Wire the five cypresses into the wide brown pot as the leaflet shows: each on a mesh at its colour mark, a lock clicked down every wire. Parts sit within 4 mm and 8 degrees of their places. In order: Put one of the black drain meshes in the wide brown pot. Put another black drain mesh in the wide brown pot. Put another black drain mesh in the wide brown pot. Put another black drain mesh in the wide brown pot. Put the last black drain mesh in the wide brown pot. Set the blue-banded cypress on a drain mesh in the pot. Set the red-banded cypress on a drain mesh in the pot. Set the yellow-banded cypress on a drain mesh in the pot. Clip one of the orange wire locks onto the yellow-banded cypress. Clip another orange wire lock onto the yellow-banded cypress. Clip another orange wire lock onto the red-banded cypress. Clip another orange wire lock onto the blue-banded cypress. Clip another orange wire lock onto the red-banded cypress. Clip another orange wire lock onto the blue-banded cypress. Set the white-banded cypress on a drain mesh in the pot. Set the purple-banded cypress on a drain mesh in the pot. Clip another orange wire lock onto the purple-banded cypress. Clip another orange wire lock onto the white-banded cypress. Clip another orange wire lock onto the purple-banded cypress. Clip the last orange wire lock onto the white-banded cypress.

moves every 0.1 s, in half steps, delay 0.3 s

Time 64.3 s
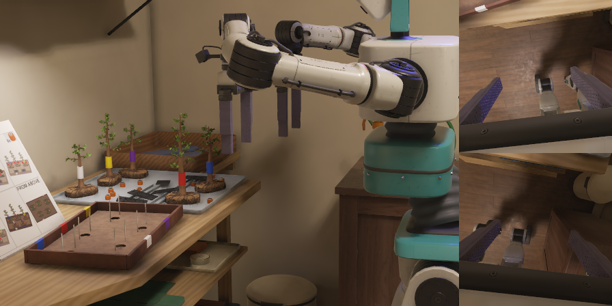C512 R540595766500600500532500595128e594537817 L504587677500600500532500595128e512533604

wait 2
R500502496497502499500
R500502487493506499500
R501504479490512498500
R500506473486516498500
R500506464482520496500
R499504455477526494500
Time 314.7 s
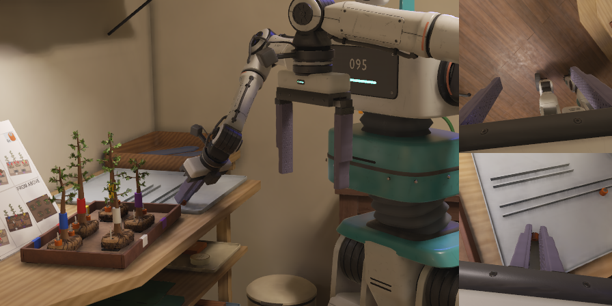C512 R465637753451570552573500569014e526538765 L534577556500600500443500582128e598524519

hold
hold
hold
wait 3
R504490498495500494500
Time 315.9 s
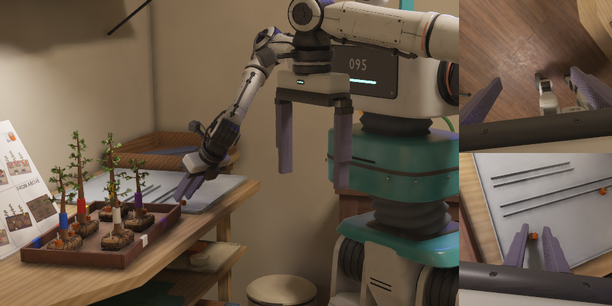C512 R466635753454575548572500569026e531536766 L534577556500600500443500582128e598524519

R503494496476496474500
R503494496476496474500e504494500
R503494496476498474500
R503494496476498474504
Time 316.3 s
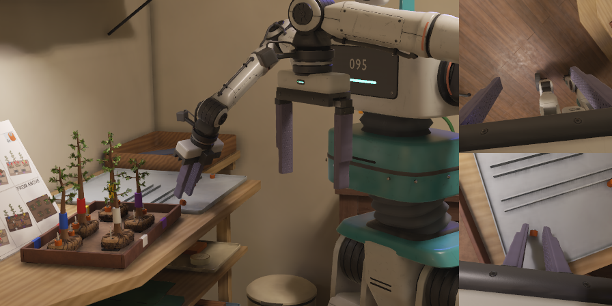C512 R466634752469590532571500571026e538531767 L534577556500600500443500582128e598524519

R502494495476496474500
R502492495476496474500
R503492496476496474500
R504490495475496473500
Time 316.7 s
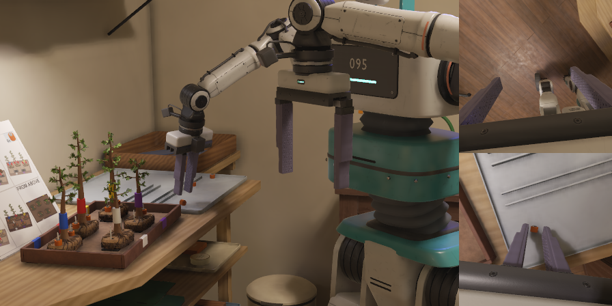C512 R467632752487598514569499572026e537530767 L534577556500600500443500582128e598523519

R504490495475498473500
R503490496476498474500
R504488498477496473500
R504488498477496473500
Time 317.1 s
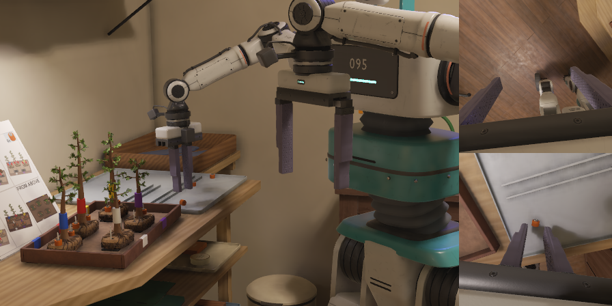C512 R467630751507600494567500574030e531533766 L534577556500600500443500582128e598523519

R502488499477496473500
R500490500480498474500
R500500500485498479500
R499512503491498487500
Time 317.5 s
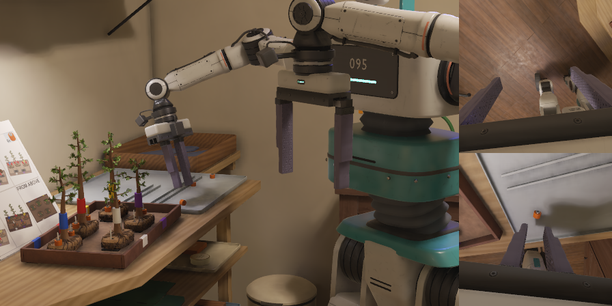C512 R468627750527593476565500576030e519537762 L534577556500600500443500582128e598523519

R499512503
R501504502500500500500
hold
hold
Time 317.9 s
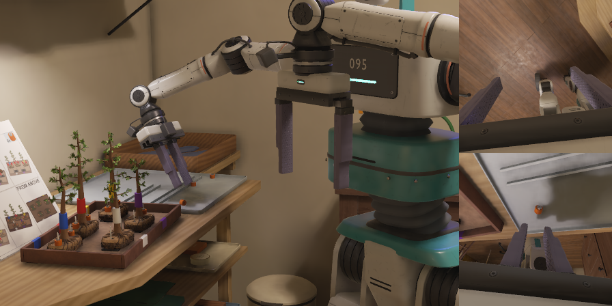C512 R468627750542584465564500577030e507541755 L534577556500600500443500582128e598523519

R498506501500506500500
R497514504500512500500
R497526504500516500500
R498536501500518500500
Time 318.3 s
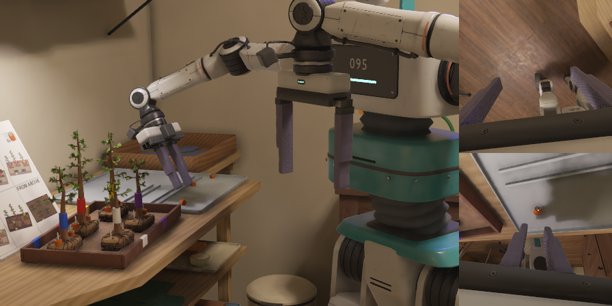C512 R468628751542584465564500577030e506542755 L534577556500600500443500582128e598523519

R499538503500512500500
R499536503500506500500
R498526501
R500514500
